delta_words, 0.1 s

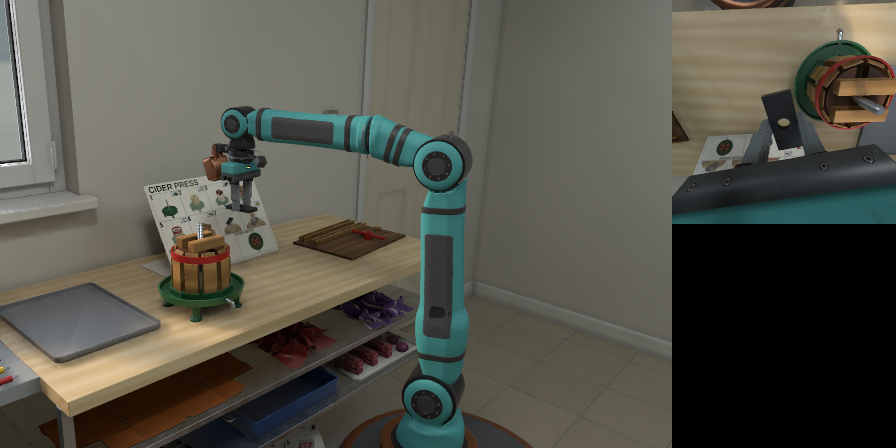R -244 413 1571, 0 100 1, -52 1 -86, 36. Base. Camera 671, 1 28 96, 100 -4 0

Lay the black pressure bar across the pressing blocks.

R left 48 up 13 near 57 cw 6 close 10 B500500500
